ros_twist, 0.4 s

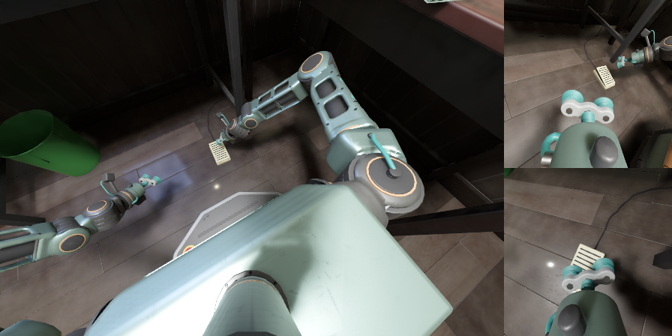R 594 -139 135, 51 34 -79, 55 -83 0, 40. L 487 186 246, 56 -63 -55, -69 -72 12, 40. Camera 101 -30 849, 35 -21 -91, -51 -86 0

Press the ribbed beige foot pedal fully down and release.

right_twist: {linear: {x: 0.018, y: 0.015, z: -0.029}, angular: {x: 0.00, y: 0.00, z: 0.00}}
right_gripper: {position: 0.040}
left_twist: {linear: {x: 0.000, y: 0.000, z: 0.000}, angular: {x: 0.00, y: 0.00, z: 0.00}}
left_gripper: {position: 0.040}
